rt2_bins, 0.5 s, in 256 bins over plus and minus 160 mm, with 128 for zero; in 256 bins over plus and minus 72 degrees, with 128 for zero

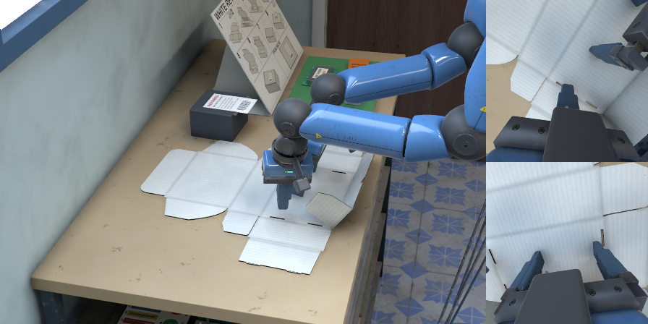R 493 -13 17, 21 -1 -98, -7 -100 0, 94. L 510 128 45, 13 -18 -97, -94 -33 -6, 0. Base. Camera 213 1480 976, 23 -82 -52, -97 -26 -2

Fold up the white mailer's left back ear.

0 128 128 128 128 128 128 0 169 184 121 128 134 209 252 128 128 128
